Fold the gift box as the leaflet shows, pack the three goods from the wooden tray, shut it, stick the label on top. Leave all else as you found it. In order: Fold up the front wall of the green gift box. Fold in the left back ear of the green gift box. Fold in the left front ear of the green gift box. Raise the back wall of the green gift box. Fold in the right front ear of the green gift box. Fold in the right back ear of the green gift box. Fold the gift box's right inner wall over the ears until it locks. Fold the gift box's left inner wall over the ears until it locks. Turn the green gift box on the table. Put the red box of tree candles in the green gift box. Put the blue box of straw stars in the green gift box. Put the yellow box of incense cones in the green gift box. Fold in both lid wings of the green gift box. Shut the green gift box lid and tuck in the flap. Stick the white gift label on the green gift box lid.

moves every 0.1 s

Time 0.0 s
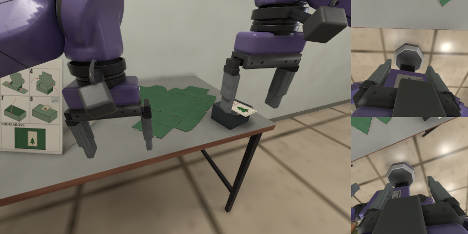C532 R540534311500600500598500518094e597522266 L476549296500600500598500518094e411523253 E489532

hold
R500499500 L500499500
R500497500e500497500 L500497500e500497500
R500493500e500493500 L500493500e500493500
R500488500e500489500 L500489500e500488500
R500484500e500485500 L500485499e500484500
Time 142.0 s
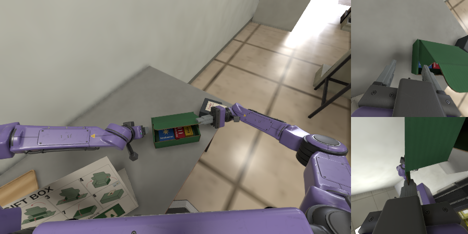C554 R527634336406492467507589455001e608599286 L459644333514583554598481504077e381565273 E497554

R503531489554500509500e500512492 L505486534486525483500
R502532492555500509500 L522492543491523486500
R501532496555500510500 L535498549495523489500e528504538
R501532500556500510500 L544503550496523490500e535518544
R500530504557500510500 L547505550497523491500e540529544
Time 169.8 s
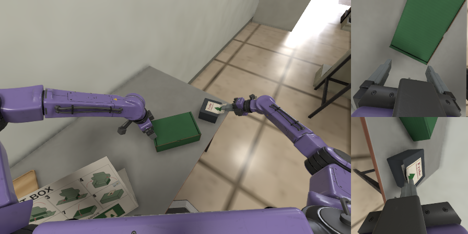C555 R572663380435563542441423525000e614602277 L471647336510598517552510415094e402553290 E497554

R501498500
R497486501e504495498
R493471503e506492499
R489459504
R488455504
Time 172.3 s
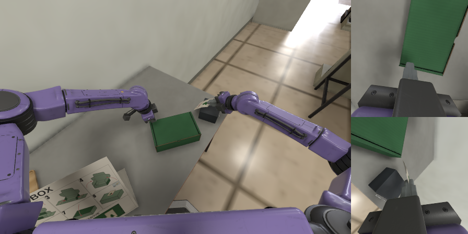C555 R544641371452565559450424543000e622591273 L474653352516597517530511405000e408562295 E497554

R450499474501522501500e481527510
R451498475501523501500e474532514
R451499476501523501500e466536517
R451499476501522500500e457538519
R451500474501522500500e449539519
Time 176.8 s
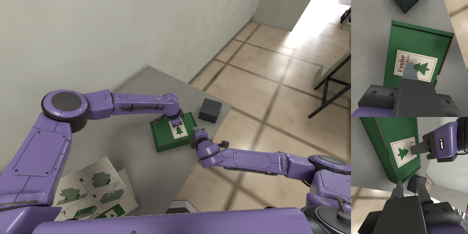C554 R529649333492564577482424562052e615606273 L505663351516597518531512406000e433570303 E497554

R541488497 L501513496
R521494499 L500506500
L500496497
L501489492
R500500501 L505488481
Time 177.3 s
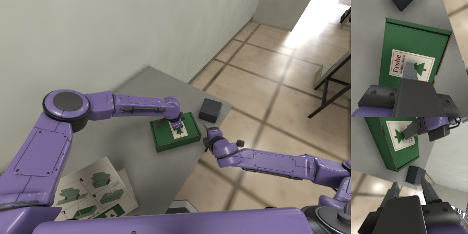C555 R540646332492564576481424562060e624597266 L506664349516597518531512406000e434569303 E497554

L509494471
L508506473
L505514484e504507501
L502513496
L499505500
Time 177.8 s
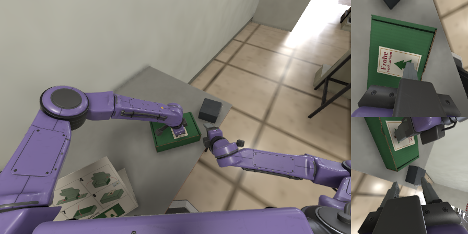C554 R540646332492564577482423562060e624597266 L509665341516597518531512406000e434568303 E497554

L495484499
L488466498
L472461494e467471492
L455468489500500500540e453474487
L443477486500500500540e445480482
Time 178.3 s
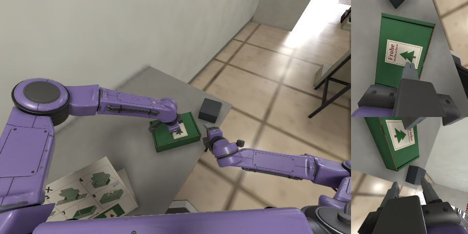C555 R540646332492564577482424562060e624597266 L500654339516597518531512406016e424559301 E497554

L438480485499500500540e443482477
L437482485499500500520e443485472
L441483485e448488470
L459488489e463493477
hold
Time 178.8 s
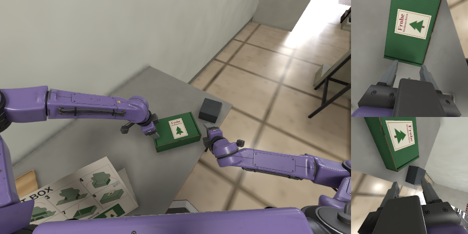C554 R540646332492564577481424562060e624597266 L476647333517597518531512406060e402553290 E497554

hold
hold
hold
hold
hold
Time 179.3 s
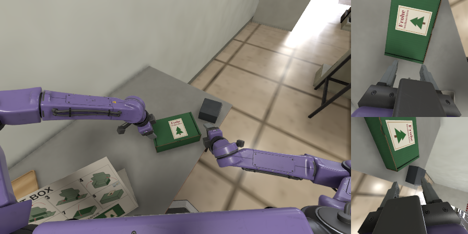C555 R540646332492564576482424562060e624597266 L475647333516597517531512406060e400553289 E497554

hold
hold
hold
hold
hold
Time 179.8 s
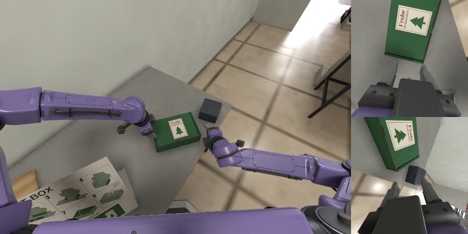C555 R540646332492564577482424562060e624597266 L475647333516597517531512406060e400553289 E497554

hold
hold
hold
hold
hold
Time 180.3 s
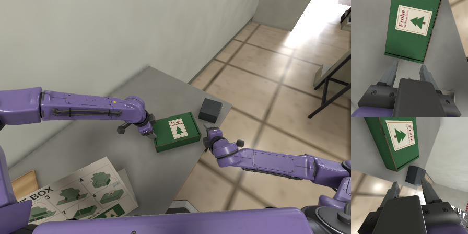C555 R540646332492564577482424562060e624597266 L475647333516597517531512406060e401553289 E497554

hold
hold
hold
hold
hold
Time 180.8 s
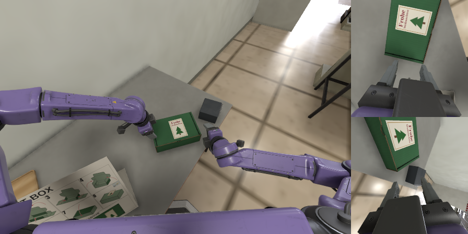C555 R540646332492564577482424562060e624597266 L475647333516597517531512406060e401553289 E497554

done
